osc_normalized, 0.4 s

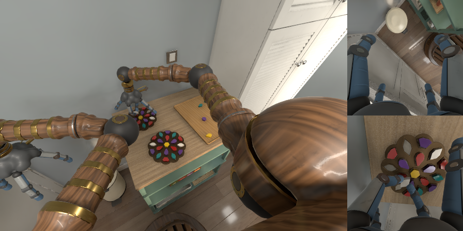R 812 -173 58, -1 0 -100, -76 65 1, 18, tips 0 -19 179, 141 0 162, 0 19 179, -140 0 163. L 604 328 119, 0 0 -100, 0 -100 0, 195, tips 0 110 179, 110 0 179, 0 -110 179, -110 0 179. Base. Head -32 46. Camera 107 -44 713, 59 -37 -72, -53 -85 0

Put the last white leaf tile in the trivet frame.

[0.119, 0.252, -0.062, 0.005, -0.008, 0.084, 0.97, 0.000, 0.000, 0.000, 0.000, 0.000, 0.000, 0.000, 0.000, 0.000, 0.000, 0.000, 0.000, 0.001, 0.004, -0.002, 0.000, 0.000, 0.000, -1.00, 0.000, 0.000, 0.000, 0.000, 0.000, 0.000, 0.000, 0.000, 0.000, 0.000, 0.000, 0.000, 0.000, 0.000, 0.000, 0.000, 0.000]
